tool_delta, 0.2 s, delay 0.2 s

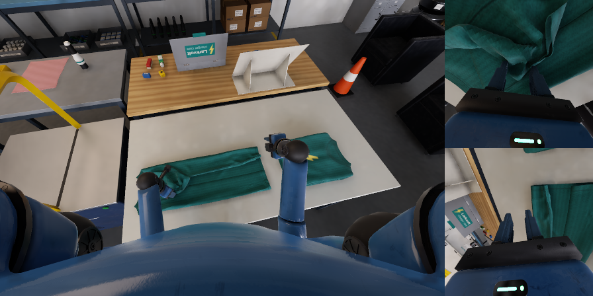R 207 647 402, -13 77 63, 15 64 -75, 28. L -268 844 235, 7 99 10, 84 0 -54, 47. Base. Head 0 60. Camera 873, 0 87 50, 100 0 0

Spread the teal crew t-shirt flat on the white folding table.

R500500500500500500500 L500500499500500500494 B500500500
